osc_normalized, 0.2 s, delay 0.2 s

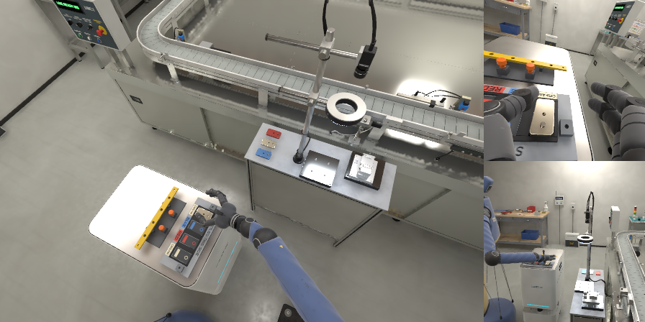R 725 -178 51, 42 83 -37, 91 -37 18, 85, tips 0 -54 177, 15 53 178, -15 53 178. Base. Camera 362 -465 1111, 49 12 -86, 13 -99 -7

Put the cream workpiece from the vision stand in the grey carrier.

[0.159, -0.122, 0.004, -0.001, 0.009, -0.212, -0.13, 0.000, 0.000, 0.000, 0.000, 0.000, 0.000, 0.000, 0.000, 0.000, 0.000, 0.000, 0.000]
